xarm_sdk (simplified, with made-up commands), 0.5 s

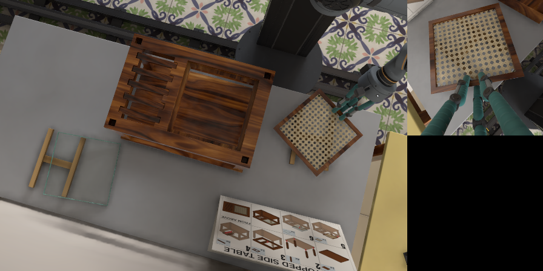R 337 200 50, 44 -29 -85, -13 -96 26, 25. Base. Camera 735 -178 1350, -15 -4 -99, -27 96 0
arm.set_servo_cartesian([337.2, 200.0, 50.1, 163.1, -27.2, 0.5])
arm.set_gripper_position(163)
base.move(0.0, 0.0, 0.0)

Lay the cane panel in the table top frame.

arm.set_servo_cartesian([337.7, 199.5, 65.6, 161.8, -28.9, 1.1])
arm.set_gripper_position(0)
base.move(0.0, 0.1, 0.0)
